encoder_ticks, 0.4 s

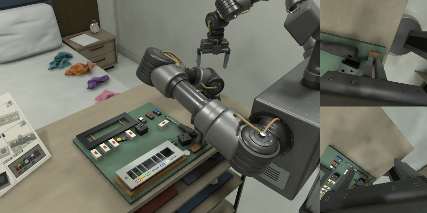R joints 136 19 -130 105 -57 37 -151, 511 -189 251, 0 0 -100, -62 -78 0, 110. L joints 103 -1 -112 122 -64 0 116, 365 32 40, 0 0 -100, -100 7 0, 8. Torso joints 686. Base. Camera -124 779 848, 57 -58 -59, -71 -70 0
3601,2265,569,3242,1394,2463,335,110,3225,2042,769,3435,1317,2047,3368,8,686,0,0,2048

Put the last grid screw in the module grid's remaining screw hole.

3601,2265,570,3244,1394,2463,336,110,3251,2051,790,3449,1311,2074,3377,0,687,0,0,2048
